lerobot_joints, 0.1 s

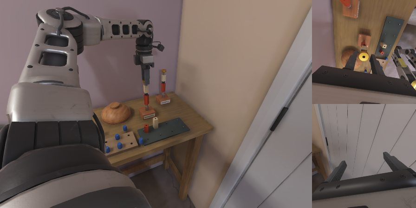R joints 8 47 63 134 -88 89 -26, 338 -377 381, 92 35 -18, 39 -81 43, 110. L joints -24 113 14 68 -66 87 -28, 390 587 209, 0 0 -100, -24 -97 0, 38. Torso joints 432. Base. Head 55 33. Camera 91 73 465, 48 68 -55, 82 -57 0
{"right_j1.pos": 8.2, "right_j2.pos": 46.5, "right_j3.pos": 62.8, "right_j4.pos": 134.4, "right_j5.pos": -88.1, "right_j6.pos": 89.0, "right_j7.pos": -25.9, "right_grip.pos": 100, "left_j1.pos": -24.1, "left_j2.pos": 112.7, "left_j3.pos": 13.6, "left_j4.pos": 68.4, "left_j5.pos": -66.5, "left_j6.pos": 86.9, "left_j7.pos": -28.4, "left_grip.pos": 35, "t1.pos": 432.1, "forward.pos": 0.0, "left.pos": 0.0, "turn_left.pos": 0.0, "pan.pos": 55.1, "tilt.pos": 33.4}

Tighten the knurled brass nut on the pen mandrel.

{"right_j1.pos": 8.2, "right_j2.pos": 46.5, "right_j3.pos": 62.8, "right_j4.pos": 134.4, "right_j5.pos": -88.1, "right_j6.pos": 89.0, "right_j7.pos": -25.9, "right_grip.pos": 100, "left_j1.pos": -23.5, "left_j2.pos": 114.4, "left_j3.pos": 10.3, "left_j4.pos": 68.1, "left_j5.pos": -63.7, "left_j6.pos": 85.4, "left_j7.pos": -1.9, "left_grip.pos": 35, "t1.pos": 432.0, "forward.pos": -0.2, "left.pos": 0.0, "turn_left.pos": 0.0, "pan.pos": 55.1, "tilt.pos": 33.4}
